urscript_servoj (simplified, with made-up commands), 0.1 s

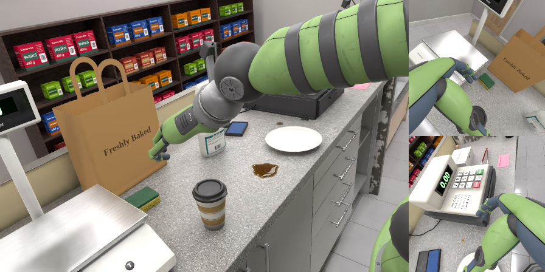R joints -6 -12 4 125 -53 43 137, 540 -284 261, 62 42 -67, 19 -90 -39, 118, tips 15 -28 141, 23 110 144, 6 110 144. L joints 13 -28 -5 127 -8 30 56, 449 389 283, 51 -56 -66, -53 -80 27, 118, tips 15 27 141, 23 -110 144, 6 -110 144. Torso joints 429. Camera 6 724 558, 70 -57 -44, -67 -73 -13
right: servoj([-0.1038, -0.2088, 0.0763, 2.1734, -0.9331, 0.7561, 2.3902])
right: rq_move(0)
right: set_thumb([0.015, -0.028, 0.141])
right: set_index([0.023, 0.110, 0.144])
right: set_middle([0.006, 0.110, 0.144])
left: servoj([0.2206, -0.4887, -0.0959, 2.2197, -0.1367, 0.5263, 0.9811])
left: rq_move(0)
left: set_thumb([0.015, 0.027, 0.141])
left: set_index([0.023, -0.110, 0.144])
left: set_middle([0.006, -0.110, 0.144])
set_torso([0.429])

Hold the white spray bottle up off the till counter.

right: servoj([-0.1037, -0.2072, 0.0763, 2.1732, -0.9342, 0.7556, 2.3914])
right: set_thumb([0.015, -0.027, 0.141])
left: servoj([0.2206, -0.4871, -0.0964, 2.2196, -0.1366, 0.5250, 0.9808])
left: set_middle([0.006, -0.109, 0.144])
